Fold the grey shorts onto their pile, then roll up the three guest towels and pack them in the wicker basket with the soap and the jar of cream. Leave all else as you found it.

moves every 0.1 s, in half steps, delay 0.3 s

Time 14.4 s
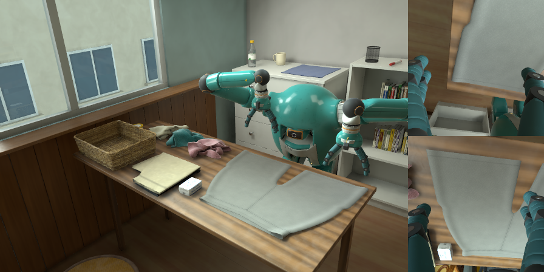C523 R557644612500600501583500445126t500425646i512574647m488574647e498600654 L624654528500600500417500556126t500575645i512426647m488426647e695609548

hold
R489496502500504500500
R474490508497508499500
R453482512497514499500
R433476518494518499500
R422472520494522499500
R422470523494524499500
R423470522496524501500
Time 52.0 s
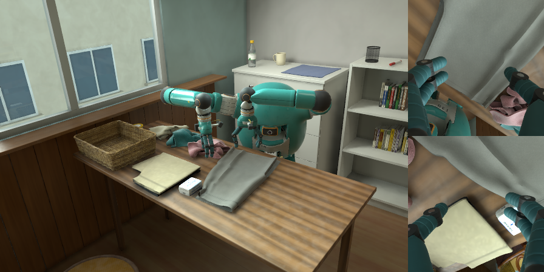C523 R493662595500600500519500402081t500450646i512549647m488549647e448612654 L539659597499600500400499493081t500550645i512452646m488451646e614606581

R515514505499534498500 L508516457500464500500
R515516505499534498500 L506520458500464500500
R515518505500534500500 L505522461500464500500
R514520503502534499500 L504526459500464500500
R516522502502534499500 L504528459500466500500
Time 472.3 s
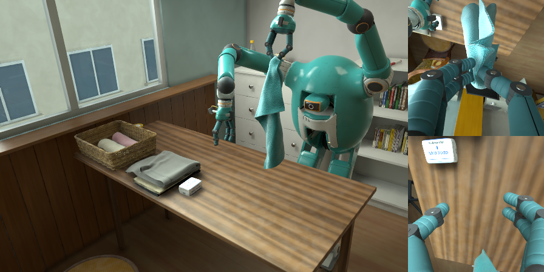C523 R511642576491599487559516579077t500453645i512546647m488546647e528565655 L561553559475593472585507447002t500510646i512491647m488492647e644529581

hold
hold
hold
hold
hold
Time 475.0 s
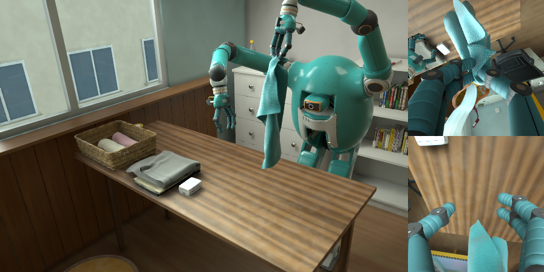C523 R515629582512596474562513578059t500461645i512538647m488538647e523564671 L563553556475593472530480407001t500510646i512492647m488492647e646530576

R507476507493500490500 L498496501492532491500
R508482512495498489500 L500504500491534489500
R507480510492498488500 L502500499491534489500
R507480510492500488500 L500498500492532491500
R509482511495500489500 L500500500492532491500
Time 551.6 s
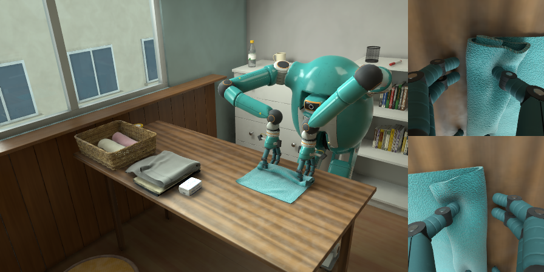C523 R567689601493599493571510570045t500468645i512531647m488530647e521609656 L598688569493599493429490430045t500531645i512469646m488469647e641574542

R497512499t500499500i500495500m500495500 L501508497t500496500i500505500m500505500
R497512499500500500500i500495500m500495500 L501508497500498500500i500505500m500505500
Ri500495500m500495500 Lt500496501i500505500m500505500
R497510499500500500500i500495500m500495500 L502508499i500505500m500505500
R496510498500500500500i500495500m500495500 L501508497500500500500t500501500i500505500m500505500
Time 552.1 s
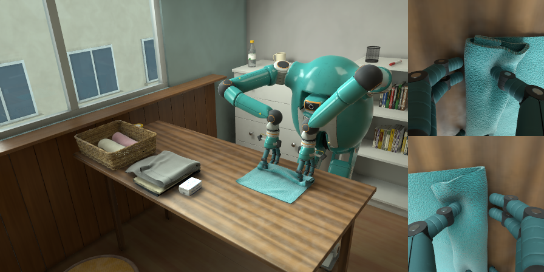C523 R567689601492599492570511570037t500471645i512525647m488525647e521609656 L597688569492599492429489430036t500528645i512476646m488476647e641574542

R495510496500500500500i500495500m500495500 L501508497t500502500i500505500m500505500
R495510496498500501500i500496500m500495500 L501508497499500498500i500505500m500505500
Ri500496500m500496500 L499508496499500498500i500505500m500505500
R496510498499500503500i500496500m500496500 L498506494498500501500i500505500m500505500
R495508496i500496500m500496500 Li500505500m500506500
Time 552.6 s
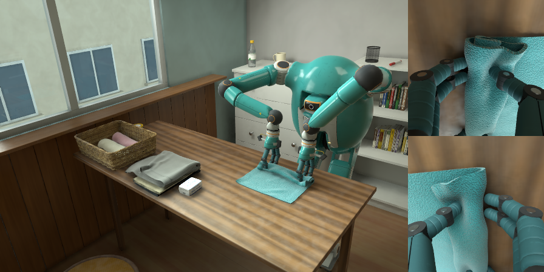C523 R566689600491599491570513570029t500472644i512518646m488518646e521609656 L597688569490599491430487430028t500527645i512482647m488482647e640574542

R495508496498500501500i500496500m500496500 L498508494498500501500i500506500m500506500
R495508496498500501500i500496500m500496500 L498508494498500501500i500506500m500506500
R496508498499500503500i500496500m500496500 L499506496497500502500i500506500m500506500
R495508496498500504500i500496500m500496500 L498508494497500502500i500506499m500507499
R493508497497500502500i500496500m500495500 L497508495497500502500i500507499m500507499
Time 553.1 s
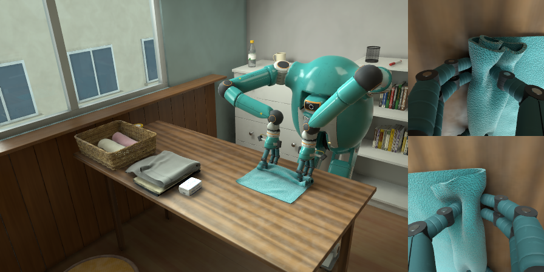C523 R566689600489599488570516570024t500472644i512513646m488513646e521610656 L597688568489599489430484430023t500528645i512488647m488488647e641574542

R494508499498500501500i500495500m500495500 Lt500501500i500507499m500507499
Ri500495500m500495500 Lm500507499
Ri500495500m500495500 Li500506499
Rt500499501i500495500m500494500 Lt500497500i500503499m500503498
Ri500494500m500494500 Lt500492499i500505498m500506497
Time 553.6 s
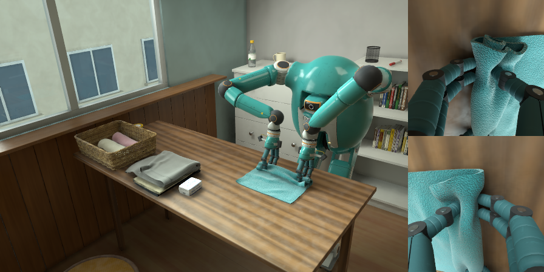C523 R566689599486598486569520569021t500470645i512508647m488508647e521610656 L596689568486598486430480431020t500531645i512494647m488494647e640574542

Ri500494499m500494499 Lt500487498i500507496m500509496
Rt500505500i500496498m500496498 Li500507496m500509496
Rt500510498i500493496m500493496 Li500507497m500509496
Rt500513497i500491495m500491495 Lt500489497
Ri500492496 Li500505498m500506497
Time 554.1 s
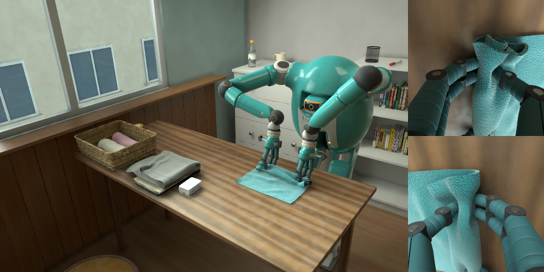C523 R566689599486598485569520569019t500468645i512504647m488503648e521610656 L596689567486598486430480431015t500529645i512498646m488497647e640574542

L504506499m500505498
hold
hold
R499498503 L504498499
R499486503 L504486499
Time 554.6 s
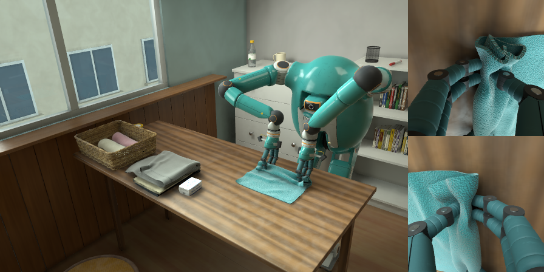C523 R565689599486598485569520569011t500471645i512499645m488500645e521610656 L596689567486598486430480431009t500527645i512501645m488501645e640574542

R505484508503500498500 L509482506502498496500t500491498
R514488517507500496500t500509498i500495498 L517488518504498495500i500505498m500505498
R520492523508500495500m500494498 L524494525506498494500t500491498e499490506
R523494523506500494500 L528496527506498494500
R524496525506500494500t500509498 L528496527507500493500t500491498i500506498m500506498
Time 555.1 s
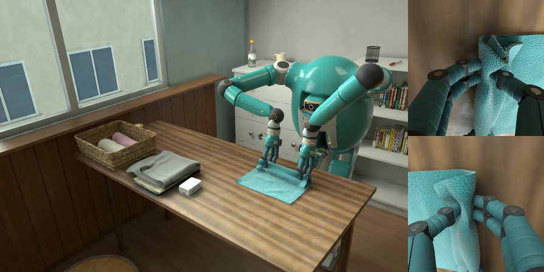C523 R567687601488598488569517570009t500473645i512499645m488499645e521608656 L598686569488598488430483430008t500526645i512500645m488501645e642572542

R524498525507500493500i500495498 L528498527507500493500m500507497
R523496523507498493500m500493497 L526494528508498495500
R523496523508498495500t500509498i500494498 L525494527507498496500t500490497i500507497
R513494516512500490500 L517494515511498488500m500507497
R498492501521500481500t500510498 L502490499518498481500e508494497
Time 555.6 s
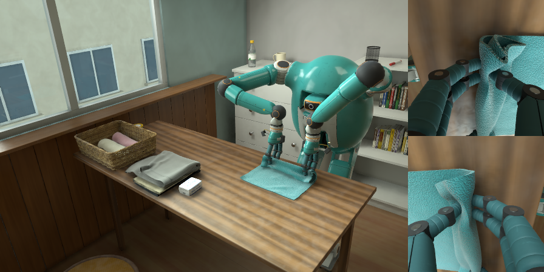C523 R573685607494600493570509571009t500473645i512499645m488500646e521608657 L605684576494600493430491429008t500525645i512500646m488501646e642570542

R489488490527500475500t500510497 L488486489525500476500e514508488
R488486489528500474500i500494497m500492496 L486484485528500474500e515524483
R488488489527500475500t500510497i500493497 L488488486527500475500
R488488486523500477500 L488488486525500476500m500508496
R487492487523502477500 L488492486525500476500
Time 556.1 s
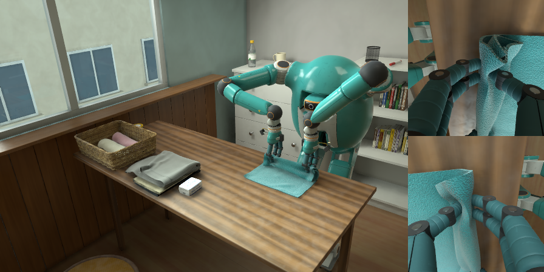C523 R574682608511599512569484571008t500474645i512499645m488500646e521606656 L606681577511599511432516429007t500525645i512500646m488501646e645572540

R487492487523502477500 L487492484525500479500
R488492489523500477500 L488492486525500479500i500508496
R488492489523500477500 L488492486523500477500
R486496485526500478500 L485496484522500476500
R481502482526500478500 L481502479523500477500
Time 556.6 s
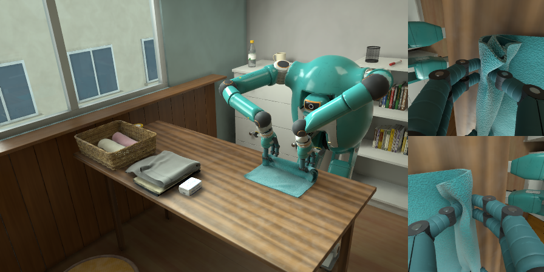C523 R571679605531589533562455564008t500474645i512499646m488500646e523609652 L603678574531589533438546436007t500524644i512500646m488500646e645583538

R479504478525500476500e531522456 L479506475525500476500
R479504478525500476500 L478506474525500476500
R481506482518500483500 L480508477518500483500
R483510485505500497500 L482512480504500495500
R486510485496500505500 L486514483497500502500
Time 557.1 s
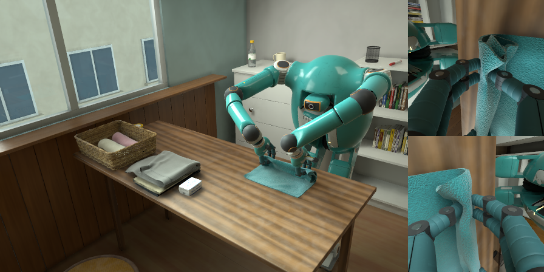C523 R566678600550570551549429550008t500475645i512500646m488500647e530616641 L598677569549570551451571450007t500524644i512500646m488500646e635599543

R486510485494500506500 L486514483493500504500
R488510489 L488512486
hold
hold
hold
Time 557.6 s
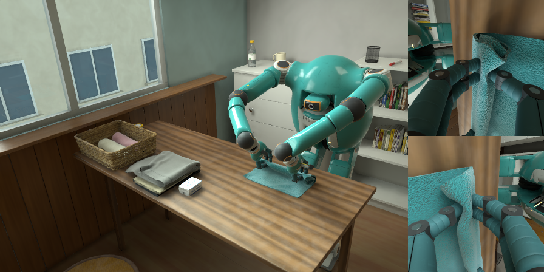C523 R563681596550570552549428550008t500475645i512500646m488500647e534618637 L594680565550570552452572450007t500524644i512500646m488500646e631605546

R499500498487502513500i500493497m500492496 L499502498488500510500t500492498i500507496m500507496
R497502495477502523500t500505499i500503499m500503499 L498504497475502521500t500496499i500497499m500497499
R495502496472500526500t500498500i500520501m500520501 L498500497470502527500t500503501i500480501m500480501
R495504496472500526500t500494501i500530501m500523500e469466533 L498502497473500528500t500508501i500473500m500477500
R494504494470500527500t500493501i500528500m500528500 L495502496473500528500t500509501i500472500m500472500e528440484
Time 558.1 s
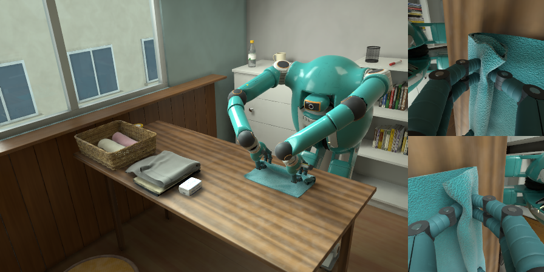C523 R562681596544578545555437555009t500474645i512500646m488501647e531615641 L593681564544577545446563444008t500524644i512499646m488499646e633600544

R496504493472500526500i500517500m500518500 L495504496472500526500t500506501i500483500m500482500
R496502493473500525500t500498500i500507500m500509500 L494502494473500525500t500502500i500493500m500490500
R495506496475500524500 L497506495475500524500m500497500
R497504495477500523500 L498504497478500521500
R498502497479500519500 L497500499482500519500
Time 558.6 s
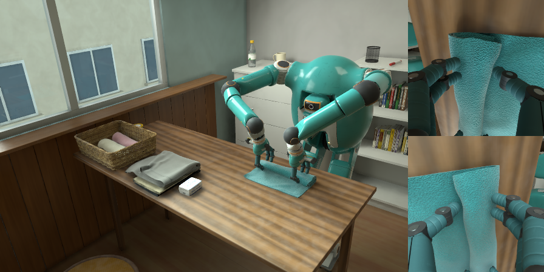C523 R560683594522595523566468568046t500468646i512531647m488531647e524607648 L592682563523595522434532432046t500532646i512469647m488470647e640585540

R498498497484500515500 L497498499484500515500
R498494497487500513500 L496494498485500514500
R498492497488500510500 L498492497489500512500
R499492498489500509500 L499492498491500508500
R500492500493500507500 L499490498493500507500
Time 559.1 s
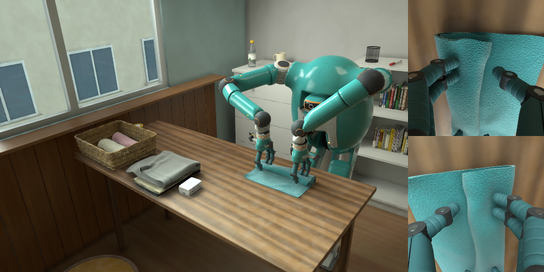C523 R559683593505600506570492571046t500468645i512531647m488531647e522604652 L591683561506600505430508429046t500532645i512469647m488469647e642576541

R500488500496500505500 L501488502493500504500
R502480503497500502500 L503480505
R507472507 L507472507
R510478512 L512478511
R513490513 L513490516
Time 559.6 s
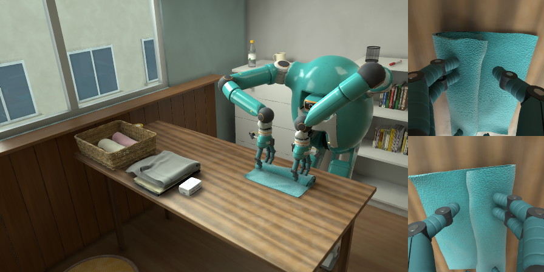C523 R559680593499600500570501571046t500468645i512531647m488531647e521602654 L591679561500600499430499428046t500532645i512469647m488469647e643571542

R518498517 L519498521
R520500520 L520498523
R513500516 L514500515
hold
hold
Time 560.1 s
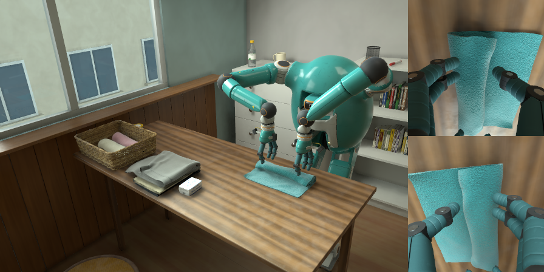C523 R563677597499600499570501571046t500468645i512531647m488531647e521600655 L595676566500600499430499428046t500532645i512469647m488469647e645566543

hold
R506504506498500501500i500499500 L506504506499500503500t500499500m500501500e498494504
R510510512496500505500e500498500 L509508511496500505500e492488510
R514516517493500507500 L514514515494498506500
R517518518491500508500 L515518516493498507500e492500505
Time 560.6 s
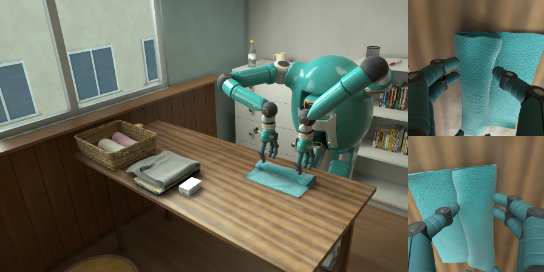C523 R564677598499600499570501571046t500468645i512531647m488531647e520600656 L596677567499600499430499428046t500532645i512469647m488469647e645566543

R515530516493500507500 L514530515493500507500e492520496
R508528509493498507500 L508528509493500507500e492518496
R502530503 L503528505496500505500
R501530502 L501530502
R501528502 L500528500
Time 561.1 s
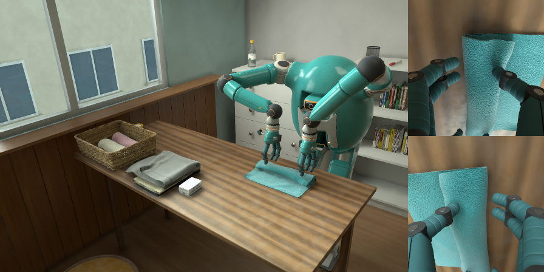C523 R567683602492599492569511571046t500468645i512530647m488531647e521603656 L599682570493599492431489428045t500531645i512469647m488470647e642567544

R500522500t500501500 L502522499
L502512499
L502508499500500500500t500501501
Rt500502501
hold
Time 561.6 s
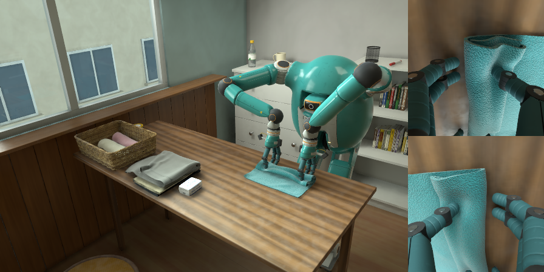C523 R567688601491599491569513571046t500468645i512530647m488531647e521606655 L599688570491599492431488428044t500531645i512469647m488470647e640572543

R499510503t500504501i500495500m500495500 Lt500497501i500504500m500504500
R499514503t500505500i500494500 L499508496501500497500t500496500i500505500m500505500
R499518503502502496500t500501500m500494500 L500510493t500495500i500505500m500505500e504514492
R499518503t500499500i500494500m500494500 L501510494501500497500t500495500i500505500m500505500e510520486
R499516503503500498500t500499500i500494500m500494500 L502508496499500498500i500505500m500505500e510520486
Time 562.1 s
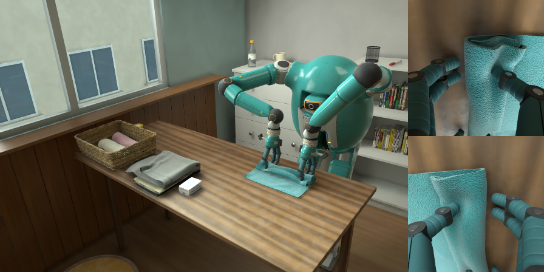C523 R567688601490599490569514571042t500469646i512527647m488528647e521606655 L599688570491599491431487429040t500529645i512472647m488472647e640572543

Ri500494500m500494500 L502510496t500501501i500505500m500505500
R497516502503500498500t500499501i500494500m500494500 L502510496i500505500m500505500
R496516501503500498500i500494500m500494500 L502508496500500500500i500505500m500505500
R496514501502500499500i500494500m500494500 L501508494i500505500m500505500
Ri500494500m500494500 L500510493500498500500i500505500m500506500
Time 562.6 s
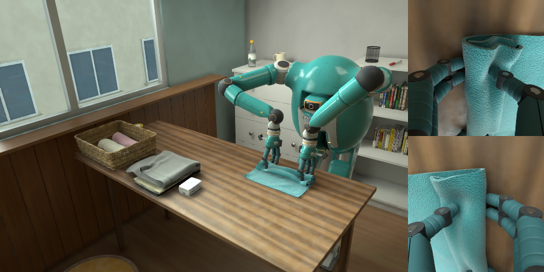C523 R567689601490599489569515571034t500468644i512519647m488519647e521607656 L598688569490599490431485429031t500527645i512479647m488479647e642575541

R494514499502500499500i500494499m500494499 L500508493500498500500i500505500m500506500
Ri500494499m500494499 L500508493497500499500i500506500m500506500
R496514498503500501500i500494499m500494499 L500508493497500499500i500506500m500507500
R494514499501500502500i500495500 L499508496498500501500i500506499m500507499
R493514497500500500500i500496500m500495500 L498508494498500501500i500506499m500508499
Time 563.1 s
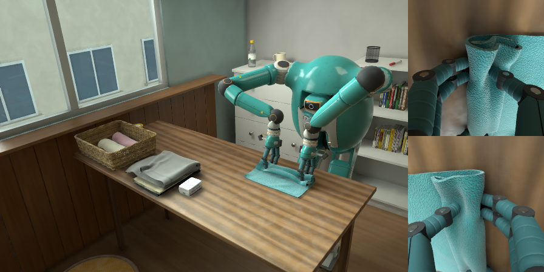C523 R567689601488598487569517571025t500469644i512511647m488512647e521607656 L598688569488598488431482430025t500527645i512485647m488485647e642575541

R493514497500502500500i500495500m500496500 L498508494498498501500i500506500m500507499
R493512497499502503500i500495500m500495500 L498508494497498502500t500501500m500507499
R494512499499500503500i500495500m500495500 L498508494497500502500i500505500m500507499
R494512499499500503500i500495500m500495500 L498508494497500502500i500506499
Rt500499501i500498499m500499499 Li500507499m500506499
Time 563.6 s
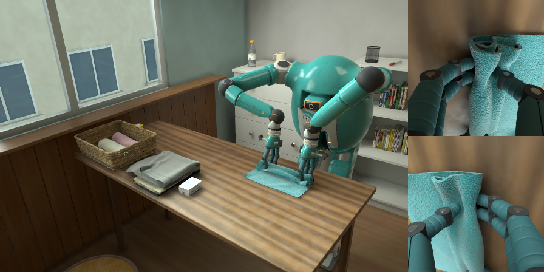C523 R566689600485598484568522570019t500470644i512505647m488506647e521608655 L598688568485598485432479430019t500528645i512492647m488492647e642576541

Rt500505500i500496498m500496498 Lt500501500m500506499
Rt500509499i500493496m500494497 Lt500496499i500503498m500504498
Rt500511498i500492496m500492496 Lt500490498i500506496m500507496
Lt500487497i500507496m500508495
Rt500510498 Lm500508496
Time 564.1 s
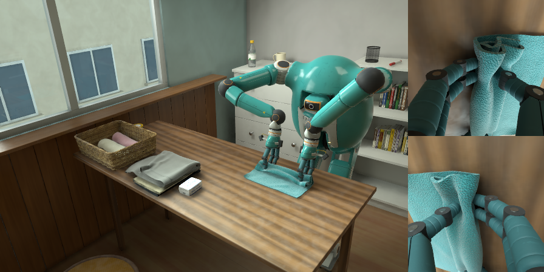C523 R566689600483597482568524570015t500470645i512501646m488503646e521608655 L597688568483597483432476430017t500531645i512497647m488496647e642576541

Ri500495498
Rm500495498
hold
R497508502 L502504499
R496496501 L502494499
R497486502 L503482501
R504486509506500494500m500495498 L510484508504500495500e502478506
R514492517509500492500i500495498 L515490516507498493500
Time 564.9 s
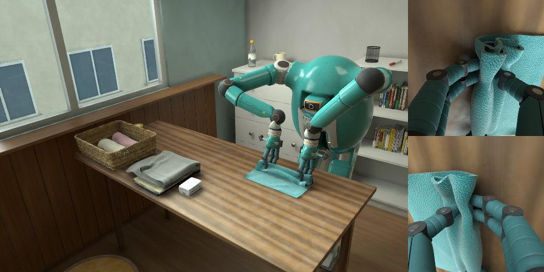C523 R566689600483597483568524570011t500471644i512498645m488500645e521607655 L597688568483597483432476430013t500528645i512499645m488497646e642576541

R516496521509500492500t500508498m500495498 L519496521509498492500
R518496520509498492500 L520496520509498492500
R519498521509498492500 L520498520509498492500i500505498
R519498521509500492500 L520498520509498492500
R519498521509500492500m500494498 L521498522508498490500
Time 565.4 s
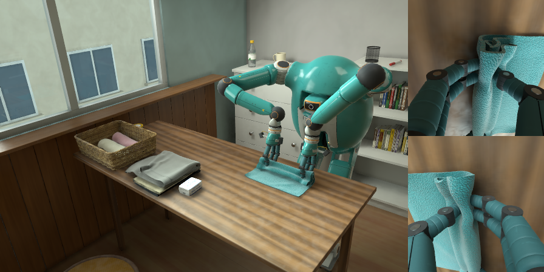C523 R568686603489599488568517571008t500473644i512498645m488500645e521606656 L601685571488599488432483429012t500527645i512499645m488497646e643572541

R517498518511498491500t500508498i500494498 L519496518510500489500
R504494507519498485500 L509494506516500485500t500490498
R492488496525500479500t500509498 L495490492523498480500
R488486489527502475500 L488488486527498475500m500508497e513518487
R487488487528502474500 L488488486528500474500m500509497e508526487
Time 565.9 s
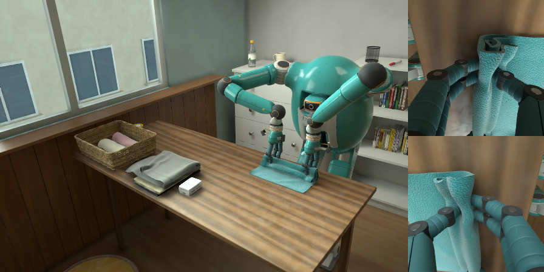C523 R574685609497600497568504573008t500473644i512498645m488499645e521605656 L606684576497600496431495427011t500527645i512499645m488497646e644571541

R487488487527500475500t500509498m500493497 L487488487528500477500t500491498i500506497m500508497e504536488
R488490489525500476500 L488490486526500478500i500507497e500542488
R488492489526500478500 L488492486523500477500
R487492487525500479500t500509498 L488494486523500477500i500508497
R487490487525500479500m500492496 L488492486523500477500m500508496
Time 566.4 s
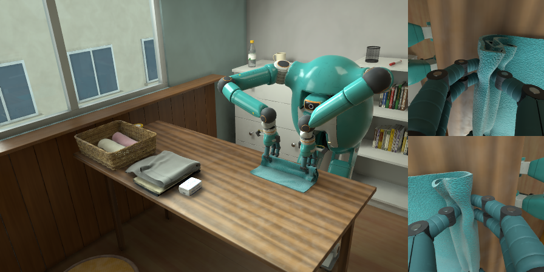C523 R571681606520596521566471570008t500474644i512498646m488500646e522605654 L604680574519596520435528430008t500524645i512499646m488499646e646579537

R487494487525500479500e518514469 L488494486525500479500t500491497
R485498484525500476500e524518463 L485498481525500479500m500509496
R480502480525500476500 L482504476525500476500
R480506480526500478500i500493496 L479506475525500476500
R480506480525500479500 L480506477523500477500
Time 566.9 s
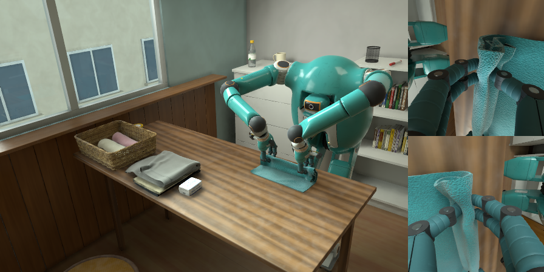C523 R568678603538583541557444560007t500475644i512499646m488500646e526610646 L601678571538583540443555439008t500524645i512499647m488499646e641591538

R482506480 L484508479i500509496
R485510484502500499500 L486510483501500497500
R486512485496500505500 L486510483493500504500
R484512487494500506500 L488512486493500504500
R489508490 L493508490t500491498
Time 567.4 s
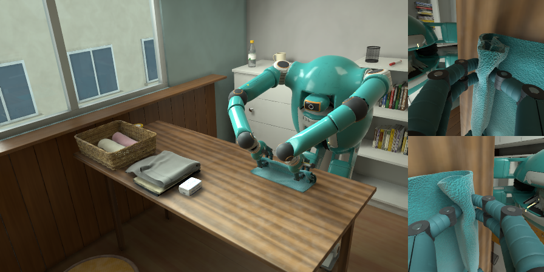C523 R563679597551566554545425549007t500475644i512499646m488500646e534616636 L596679566551567554454574451008t500523644i512498647m488499647e632605545

hold
hold
hold
R499500498489502512500t500507498i500496497m500495497 L499502498488500510500t500492498i500505497m500506497
R499500496478502524500t500501500i500511501m500509500 L498502497477500523500t500499500i500492500m500491500
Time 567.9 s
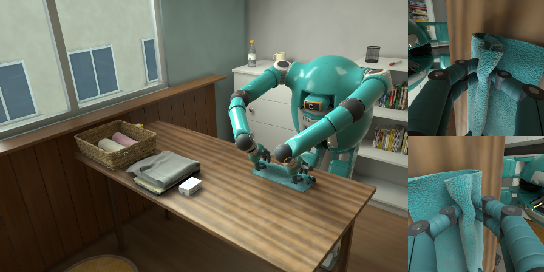C523 R561681595549569553547428551007t500475644i512499646m488500646e535617635 L594680563549570552452571449008t500523645i512499647m488499647e631606546

R497500495471500529500t500495501i500526501m500523501e464458536 L498498497473500528500t500506500i500477500m500476500
R497504495470500527500t500493501m500527500 L498502497472500526500t500508501i500476500m500473500
R497504495472500526500t500493501i500525500m500526500 L495504496472500526500t500509500i500476499m500476499
R496504493472500526500i500514499m500514499 L493502497472500526500t500505501i500487500m500487500
R494504494473500525500i500507500m500506500 L495502496473500525500t500501500m500495500
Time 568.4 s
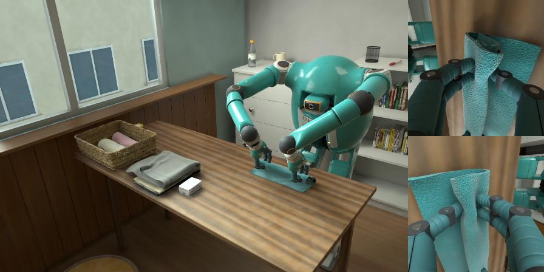C523 R560682594535586538559449562029t500472645i512518647m488518647e528610642 L593682562535586537441551437030t500528645i512482647m488481647e637594541

R494504494474500522500i500502500 L497504495475500524500
R497504495475500521500m500499500 L497504495478500521500e511456502
R497504495479500519500m500499500 L496502498482500519500
R498500497481500515500 L497498499484500515500
R496496498484500513500e494482509 L499496498484500513500
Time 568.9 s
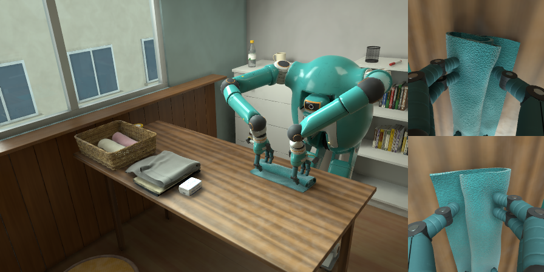C523 R558684592514598516567479571047t500468646i512531647m488532647e524604649 L591683560514598515433521429046t500532646i512469647m488469647e642582539

R498492497488500510500 L498492497486500512500
R498492497491500508500 L498490497489500509500
R497492499493500507500i500499500m500499500 L499490498493500507500
R500490500494500506500 L500488500496500505500
R504480502m500499500 L502480503
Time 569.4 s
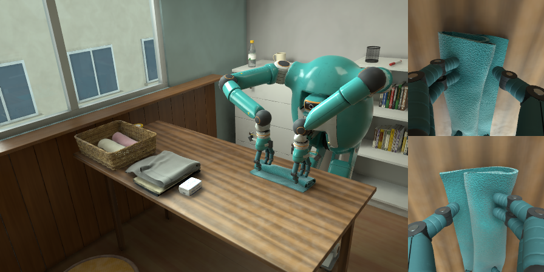C523 R557682591502600503569497573047t500468646i512531647m488532647e522600652 L590682559502600502431502427046t500532645i512469647m488469647e643574541

R506470506 L504472507
R509474511 L509476511
R513488516 L514488515
R518496520 L517496518
R520498520 L519498521
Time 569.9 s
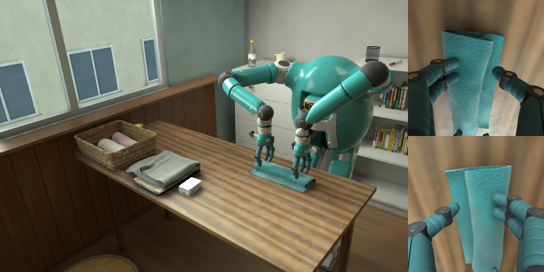C523 R558677592499600500569501573046t500468646i512531647m488531647e522597653 L591676561499600500431499427046t500532645i512469647m488469647e645569541

R514500515 L513500516
hold
L500500500
hold
Rt500501500 L500500500i500501500m500501500
